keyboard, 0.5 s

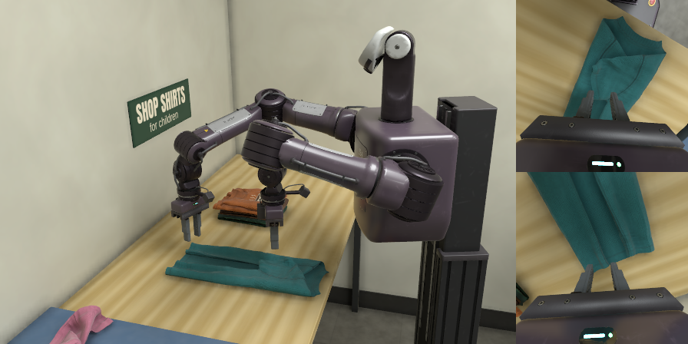R -224 685 1333, -1 100 -2, -61 -2 -79, 32. L 21 665 1237, 0 100 0, 2 0 -100, 30. Base. Camera 1539, -1 35 94, 100 4 0

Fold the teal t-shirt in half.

R> d3 r1 w17 i1 e17 l1 L> a64 r3 s40 q16 z3
